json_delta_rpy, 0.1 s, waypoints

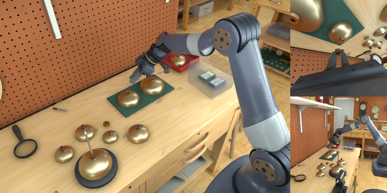R 676 47 113, 37 53 -76, -83 56 -1, 15. Base. Camera 29 487 715, 58 -46 -67, -63 -77 -2

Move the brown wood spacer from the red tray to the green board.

{"arm": {"position": {"x": -6.7, "y": 24.4, "z": -3.2}, "rotation": {"roll": 0.0, "pitch": 0.1, "yaw": 7.0}, "grip": 0.00}}
